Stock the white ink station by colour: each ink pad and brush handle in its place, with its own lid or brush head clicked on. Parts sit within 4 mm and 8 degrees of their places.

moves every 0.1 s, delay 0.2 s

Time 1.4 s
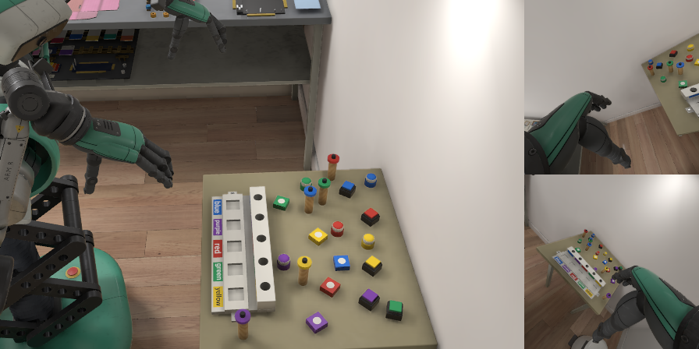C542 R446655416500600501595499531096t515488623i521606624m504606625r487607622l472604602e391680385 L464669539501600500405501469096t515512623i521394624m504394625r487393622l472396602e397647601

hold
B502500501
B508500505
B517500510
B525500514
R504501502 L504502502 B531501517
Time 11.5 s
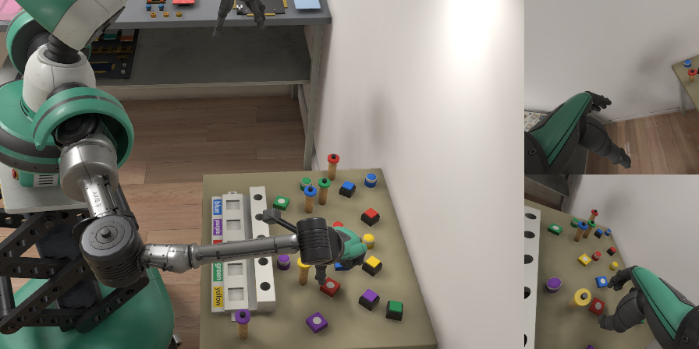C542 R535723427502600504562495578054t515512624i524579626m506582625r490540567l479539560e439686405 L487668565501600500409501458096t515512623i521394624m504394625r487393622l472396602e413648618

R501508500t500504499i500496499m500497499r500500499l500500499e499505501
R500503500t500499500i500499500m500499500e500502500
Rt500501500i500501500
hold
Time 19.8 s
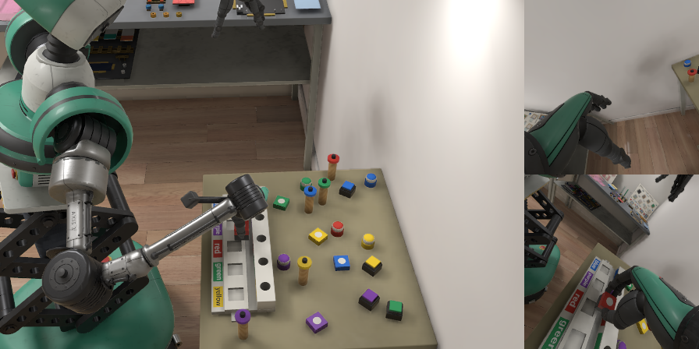C542 R489723454501600505498495600025t514524624i523564626m506564626r489544556l478542550e419706404 L487668565501600500409501458096t515512623i521394624m504394625r487393622l472396602e413648618

R500504500
hold
hold
hold
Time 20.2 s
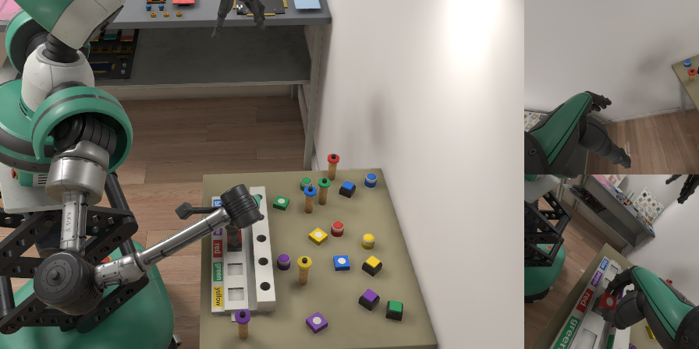C542 R486727453500600505495495600025t513524624i523564626m506564626r489544556l478542550e416707404 L487668565501600500409501458096t515512623i521394624m504394625r487393622l472396602e413648618

R499501498499500501500
R499502497499501502500
R499503498
R500503499
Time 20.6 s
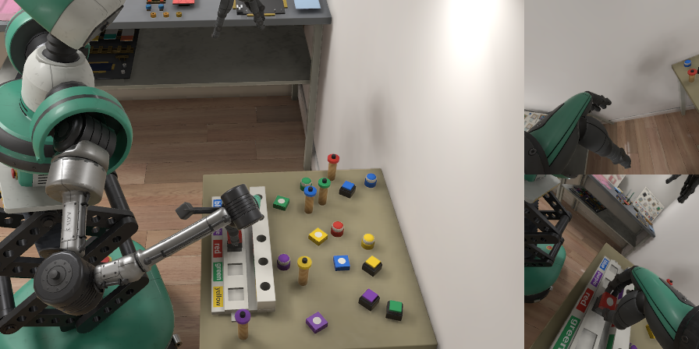C542 R486727453499600505495495600025t513524624i523564626m506564626r489544556l478542550e416707404 L487668565501600500409501458096t515512623i521394624m504394625r487393622l472396602e413648618

R500506500
R500508500
hold
R499502500
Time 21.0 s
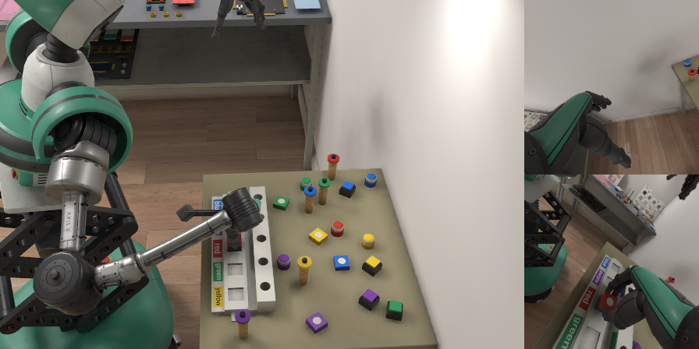C542 R486728452498600504496496600025t512524624i523564626m506564626r489544556l478542550e416707404 L487668565501600500409501458096t515512623i521394624m504394625r487393622l472396602e413648618

hold
R500501500
Rt502516497i500493498m500491497
R500500500t501505499i500497499m500497499
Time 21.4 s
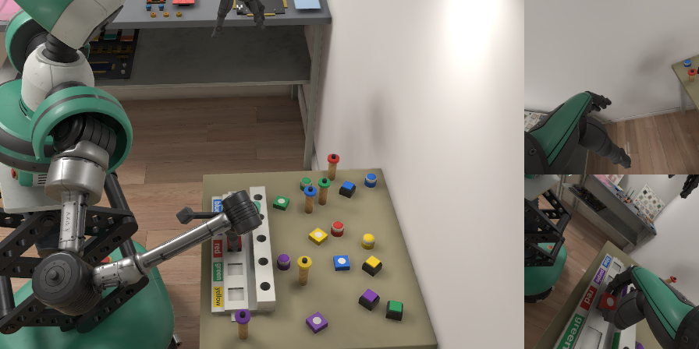C542 R486730452498600504496496600025t512524624i523563626m506564626r489544556l478542550e415707405 L487668565501600500409501458096t515512623i521394624m504394625r487393622l472396602e413648618

Rt500499500i500501500m500501500
R500499500t500499500i499502500
Rt500499500i499502500m500502500
R500498500t500498500i500502500m500502500
R500496500t500495500i500507500m500507500r500499501l500499501
R500491500t501491500i500513500m500512500r501497503l501497503
R501487502500501499500t502493500m500511499r501496505l500499504
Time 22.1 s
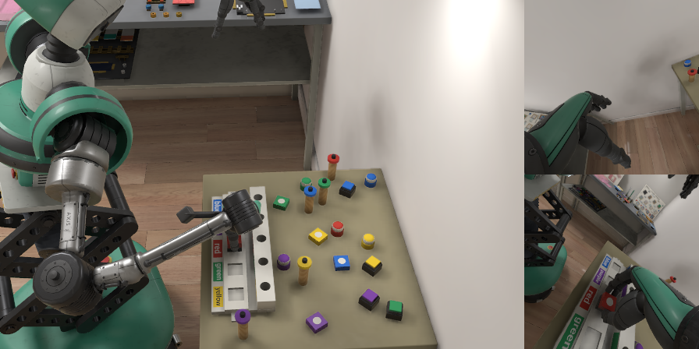C542 R486729452498600504496496600031t512521624i523566626m506567626r489543556l478542550e416707404 L487668565501600500409501458096t515512623i521394624m504394625r487393622l472396602e413648618

R508486510499504499500t502497500r500499506l501499503
R515489519499507499500r500500504l501500506
R524493530499511498500t501501500r500500503e518486497
R530497538499514497500r500500502
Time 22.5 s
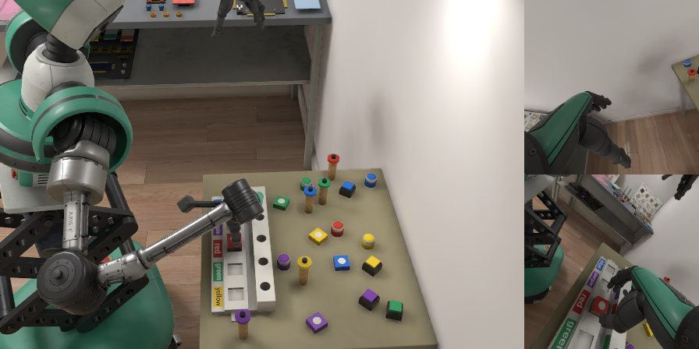C542 R488724455499600504499496600050t514514624i523579626m506579625r490540561l478540554e418706404 L487668565501600500409501458096t515512623i521394624m504394625r487393622l472396602e413648618

R532500542498516497500r500500502l500500502
R532502543498516497500r500500502
R532506541499515497500r500500502
R530512538499514497500
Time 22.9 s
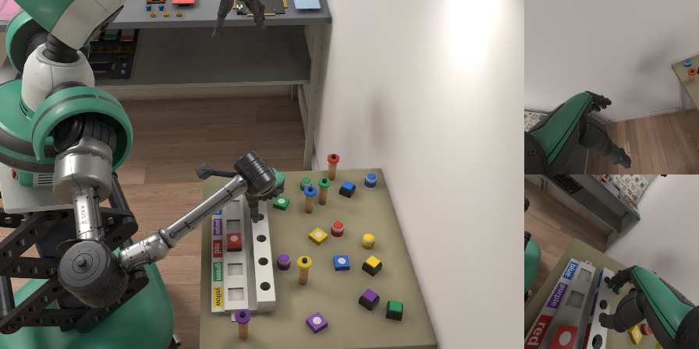C542 R501723471503600500520499598050t515514624i523579626m506579625r490540564l479539559e428699404 L487668565501600500409501457096t515512623i521394624m504394625r487393622l472396602e413648618

R522516528499511497500
R513517517500507498500
R505514507
R501509502
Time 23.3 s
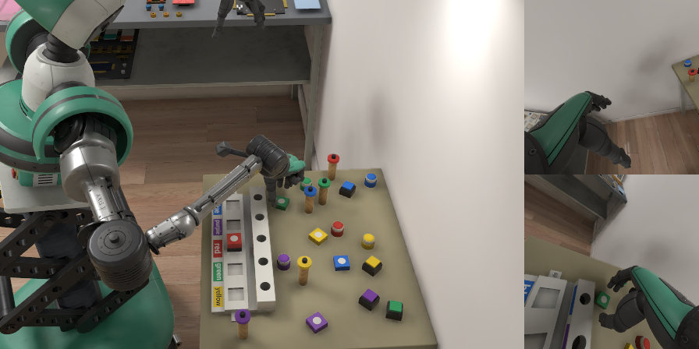C542 R512728485505600497537500593050t515514624i523579626m506579625r490540566l479539560e441690406 L487669565501600500409501458096t515512623i521394624m504394625r487393622l472396602e413648618

R500504500500500499500
hold
R500500500
hold
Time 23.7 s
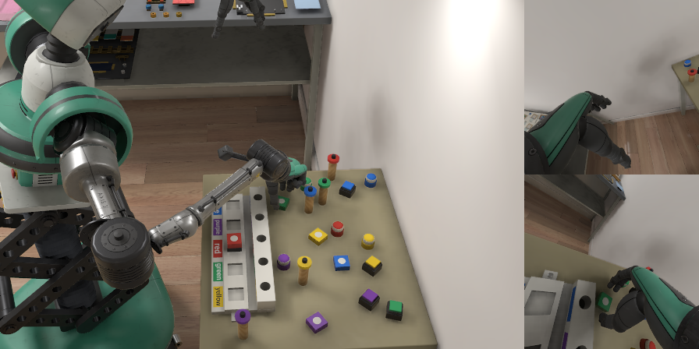C542 R513732486506600498538500592050t515514624i523579626m506579625r490540566l479539560e442689407 L487668565501600500409501458096t515512623i521394624m504394625r487393622l472396602e413648618

R500501500t500503500i500496499m500498500
R500506501500500499500t500505500i500494499m500495500
R500511501t500505500
R499511500t500504500i501496500m500495500
R499508500t500504500i501496500m500495500
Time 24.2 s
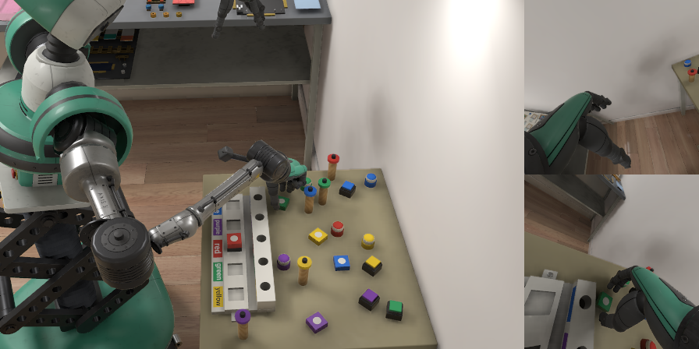C542 R513733486507600498538500592045t515517624i523575625m506577625r490540566l479539560e442689407 L487668565501600500409501458096t515512623i521394624m504394625r487393622l472396602e413648618

Rt500504500
R500501500t500504500i500496500m500495500
Rt500505500i500496500m500496500
Rt500505500m500496500
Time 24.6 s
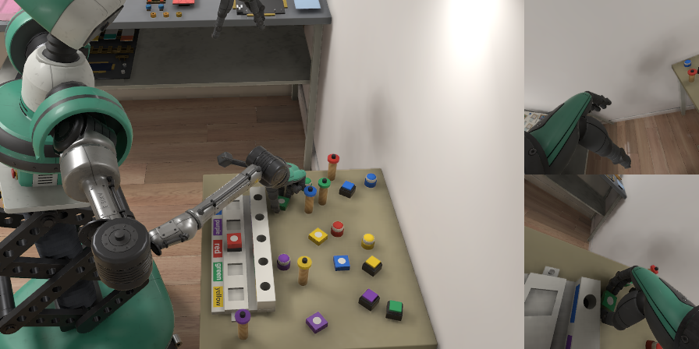C542 R513736486507600498538499592035t515521624i524570625m506571625r490540566l479539560e442689407 L487668565501600500409501458096t515512623i521394624m504394625r487393622l472396602e413648618

Rt500505500i500496500m500495500
Rt500506499i500496500
R500497499t500501499i500499500m500501500
R500491499501501500500t501507499i499499500m500498499l500500499
